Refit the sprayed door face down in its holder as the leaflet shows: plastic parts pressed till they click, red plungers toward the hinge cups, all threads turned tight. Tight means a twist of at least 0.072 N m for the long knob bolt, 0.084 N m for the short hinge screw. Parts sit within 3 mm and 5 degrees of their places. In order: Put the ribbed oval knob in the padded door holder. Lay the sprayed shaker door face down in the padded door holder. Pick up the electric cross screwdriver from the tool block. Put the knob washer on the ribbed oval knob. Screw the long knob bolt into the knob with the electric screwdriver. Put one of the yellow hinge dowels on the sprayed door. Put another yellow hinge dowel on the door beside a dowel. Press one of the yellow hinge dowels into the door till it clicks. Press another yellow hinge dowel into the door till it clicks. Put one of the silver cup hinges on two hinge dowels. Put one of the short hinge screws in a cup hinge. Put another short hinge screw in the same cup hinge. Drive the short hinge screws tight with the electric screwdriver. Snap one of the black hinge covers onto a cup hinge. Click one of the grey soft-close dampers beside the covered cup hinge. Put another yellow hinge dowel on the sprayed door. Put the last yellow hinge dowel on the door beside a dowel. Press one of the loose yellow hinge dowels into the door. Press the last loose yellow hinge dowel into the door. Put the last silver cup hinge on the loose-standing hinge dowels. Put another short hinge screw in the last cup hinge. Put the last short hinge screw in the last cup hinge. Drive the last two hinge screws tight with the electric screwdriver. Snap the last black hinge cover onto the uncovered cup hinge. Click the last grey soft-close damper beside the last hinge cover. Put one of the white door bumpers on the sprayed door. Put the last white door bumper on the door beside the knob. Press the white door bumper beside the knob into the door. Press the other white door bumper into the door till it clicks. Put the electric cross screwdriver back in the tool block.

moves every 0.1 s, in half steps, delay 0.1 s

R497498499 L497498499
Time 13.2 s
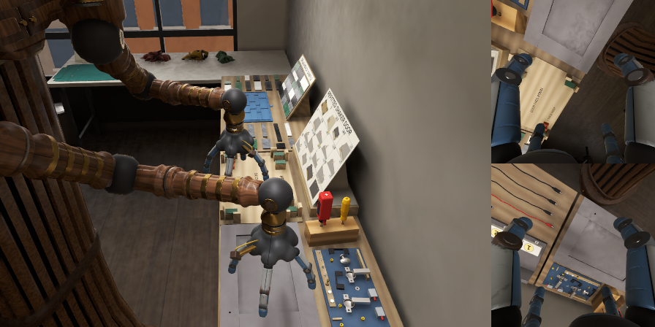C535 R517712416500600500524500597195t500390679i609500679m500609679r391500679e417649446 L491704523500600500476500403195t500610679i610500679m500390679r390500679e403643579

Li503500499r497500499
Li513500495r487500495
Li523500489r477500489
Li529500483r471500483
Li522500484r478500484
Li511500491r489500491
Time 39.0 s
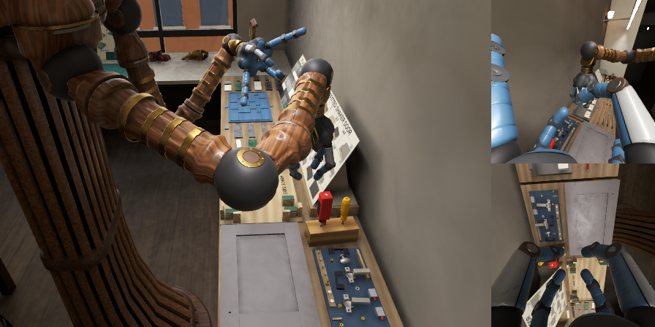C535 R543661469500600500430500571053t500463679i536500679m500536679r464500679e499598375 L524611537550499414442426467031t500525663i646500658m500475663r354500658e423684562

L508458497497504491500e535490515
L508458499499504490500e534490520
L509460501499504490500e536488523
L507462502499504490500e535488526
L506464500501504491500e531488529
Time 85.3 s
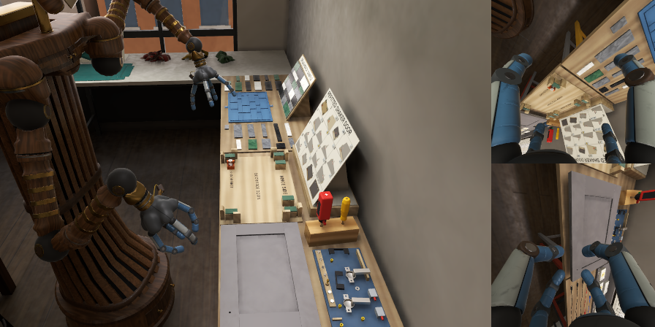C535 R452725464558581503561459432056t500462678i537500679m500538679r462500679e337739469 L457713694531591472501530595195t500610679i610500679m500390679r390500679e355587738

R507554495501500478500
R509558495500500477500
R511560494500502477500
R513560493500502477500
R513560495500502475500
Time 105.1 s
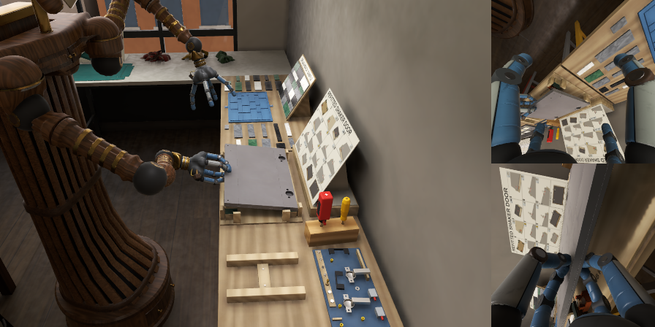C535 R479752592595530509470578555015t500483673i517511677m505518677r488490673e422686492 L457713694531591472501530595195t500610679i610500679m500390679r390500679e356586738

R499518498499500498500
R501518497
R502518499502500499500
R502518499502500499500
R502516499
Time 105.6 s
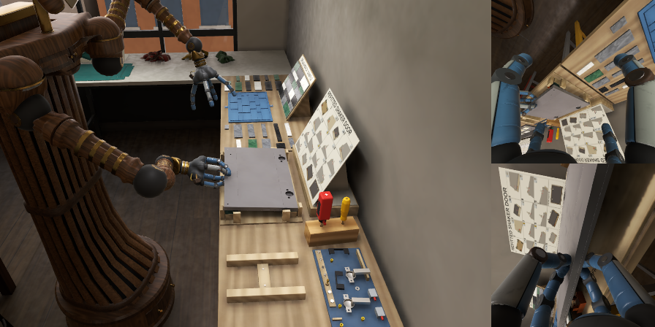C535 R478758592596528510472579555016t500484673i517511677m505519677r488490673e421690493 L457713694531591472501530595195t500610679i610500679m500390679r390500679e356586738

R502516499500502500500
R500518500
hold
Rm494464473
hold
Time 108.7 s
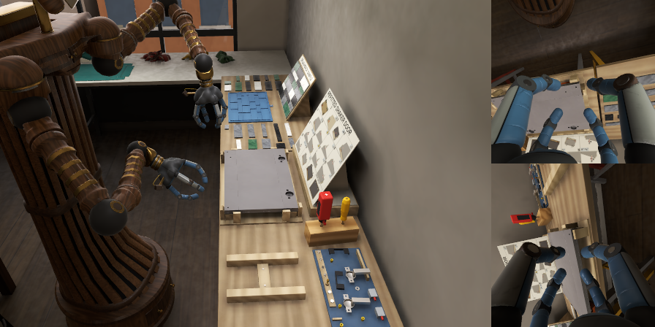C535 R452743549581557486478552582050t500465679i535500679m500535679r466500679e397696457 L459719645508599493441510580073t500549678i545500678m500456678r455500678e403605733

R507486430517526519500e462492458 L499506426508476510500
R505484430515524520500e465486461 L500502445507482508500
R503484431515524518500e460494463 L498502463504488505500
R498486429517526517500 L497500480
R493486426517526519500 L496500495500500500500
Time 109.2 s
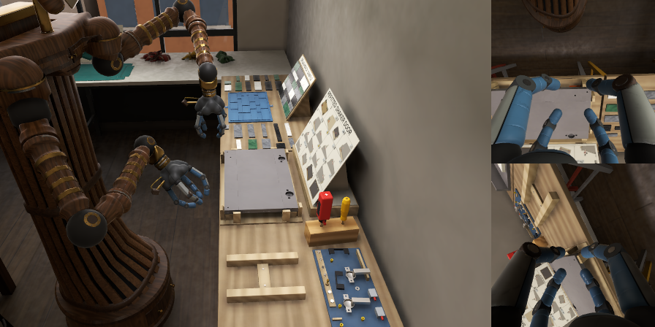C535 R453740530565573479491535593050t500465679i535500679m500535679r466500679e385695445 L459721629500600500427500569076t500548679i547500679m500452678r453500679e425609719

R486488424517524519500
R479490423519524519500 L497498499500500500500
R473490418519524519500
R466490415519524519500
R459490415519522519500
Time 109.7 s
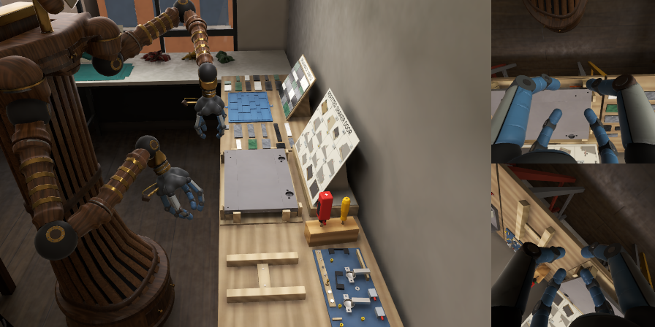C535 R448737508546587481509517598050t500465679i535500679m500535679r466500679e366697435 L459721629500600500427500569076t500548679i547500679m500452678r453500679e425609719

R453490415519522519500e417496468
R450490412519524519500e421474462
R450492412517526519500e430442450
R448492412515526520500e432444458
R448492412516524522500e433464473
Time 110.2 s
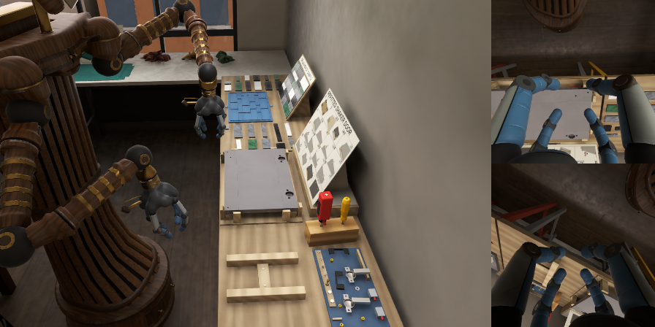C535 R434735485527596489529503596050t500465679i535500679m500535679r466500679e343692424 L459721629500600500428500569076t500548679i547500679m500452678r453500679e425609719

R448492412514524523500e439448471
R449492414512524523500e448440472
R456492422511524519500e456462484
R462494433509520518500e468462486
R469496449505514515500e481444481
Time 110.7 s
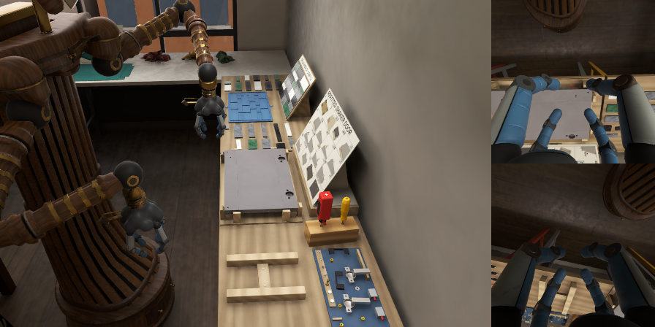C535 R421734463507600498550498587050t500465679i535500679m500535679r466500679e325680417 L459721629500600500428500569076t500548679i547500679m500452678r453500679e425609719

R479496465503510509500e489456487
R488496485
R494498496501502502500
R498498501
hold
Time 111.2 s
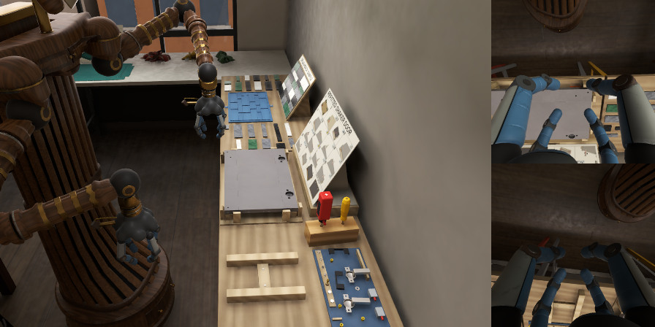C535 R417734456500600501555499583050t500465679i535500679m500535679r466500679e321672415 L459721629500600500428500569076t500548679i547500679m500452678r453500679e426609718

hold
hold
R499500503 L497500503
R499500504 L498500505
L499500504
hold
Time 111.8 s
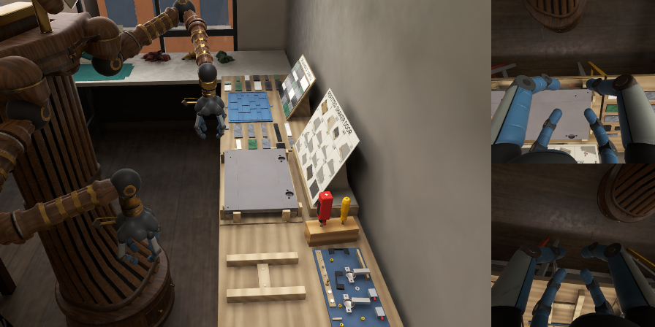C535 R417734456500600501555499583050t500465679i535500679m500535679r466500679e321672415 L459721629500600500428500569076t500548679i547500679m500452678r453500679e425609719

hold
hold
B503497502
B509492507
B516486513
B523480518
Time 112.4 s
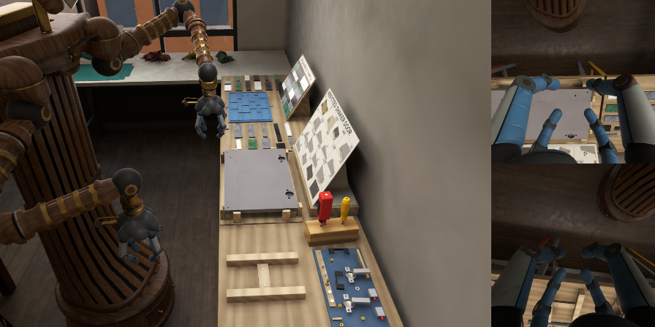C535 R419733456500600500555500584050t500465679i535500679m500535679r466500679e324672413 L460721629500600500427500568076t500548679i547500679m500452678r453500679e425609718

B529474522
B535469527
B540465531
B544461534
B547459536
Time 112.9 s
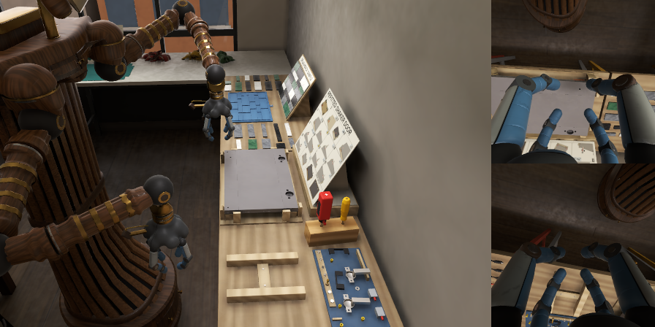C535 R444734447500600501547499588050t500465679i535500679m500535679r466500679e354672396 L469721624500600500421500561076t500548679i547500679m500452678r453500679e426609709

B550457539
B552456540
B552455540
B552455540
B551456539
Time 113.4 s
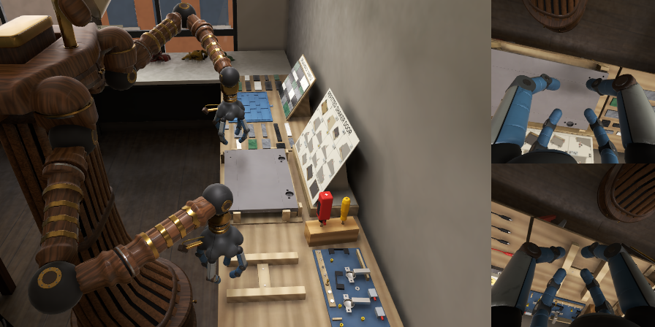C535 R486734439500600501533499594050t500465679i535500679m500535679r466500679e403672375 L485721616500600500413500549076t500548679i547500679m500452678r453500679e429609695

B548459537
B544462534
B540465531
B535469527
B529474523
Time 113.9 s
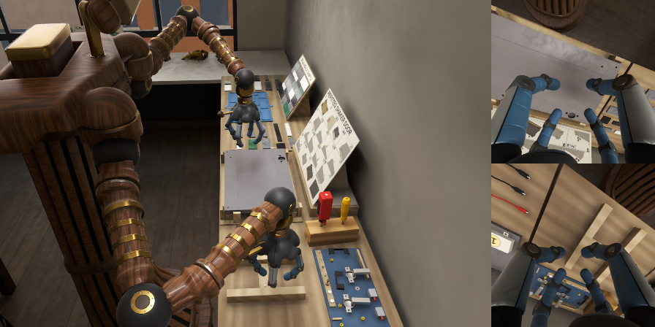C535 R525734436500600501520499598050t500465679i535500679m500535679r466500679e452672362 L500721612500600500407500537076t500548679i547500679m500452678r453500679e434609683

B523479519
B517485513
B510491508
hold
hold
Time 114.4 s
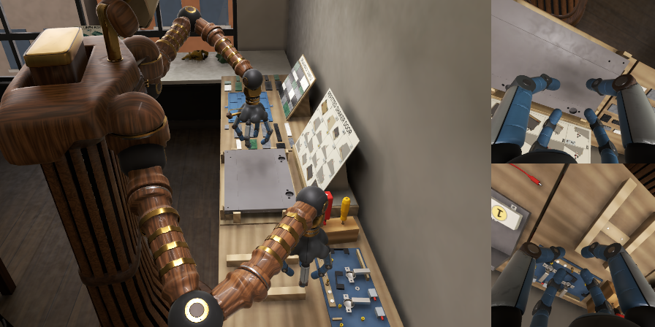C535 R543734437499600501514499599050t500465679i535500679m500535679r466500679e474672358 L507721611500600500405500531076t500548679i547500679m500452678r453500679e436609677

hold
hold
hold
hold
hold
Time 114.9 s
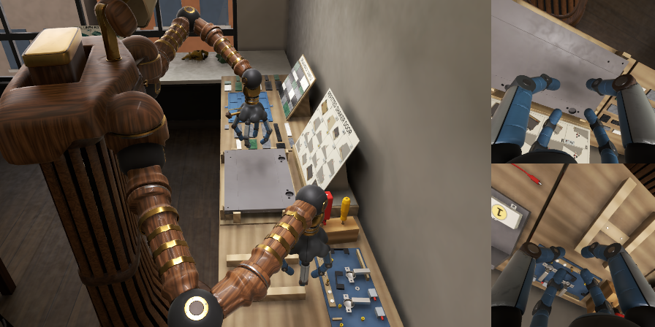C535 R543734437500600500514500599050t500465679i535500679m500535679r466500679e475672358 L506721611500600500405500531076t500548679i547500679m500452678r453500679e436609677

hold
hold
L498478501
L501456496e492502503
L513450476500506500500e511518502
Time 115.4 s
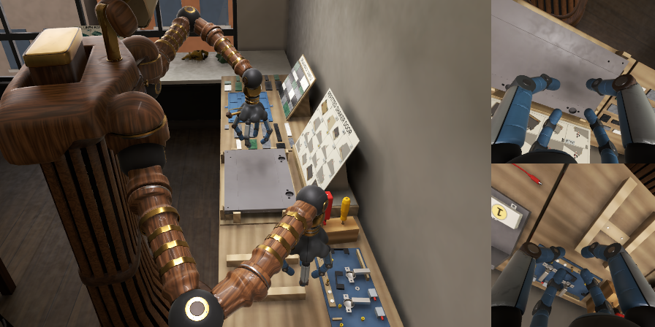C535 R543734437500600501514500599050t500465679i535500679m500535679r466500679e475672358 L506720611500600500405500531076t500548679i547500679m500452678r453500679e436608677

L528458454500510500500
L544472432500514500500
L554486418500518500500
L556494411500520500500e604508453
L556492411500520500500e602504445
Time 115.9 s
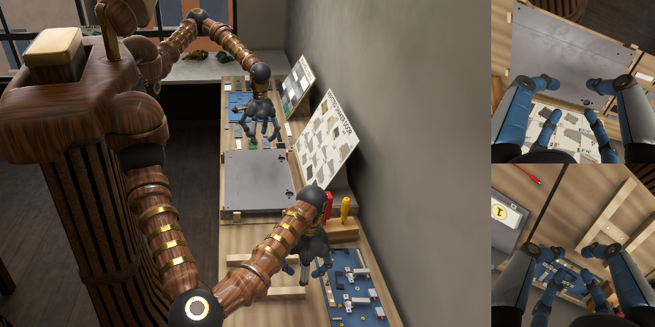C535 R543734437500600500514500599050t500465679i535500679m500535679r466500679e475672358 L515710597500600500409500540076t500548679i547500679m500452678r453500679e449611673

L554492413500520500500e597508443
L552492414499518498500e588512444
L552492414499518498500e586516438
L552494414499520498500e581516435
L554494413499520498500e577516430
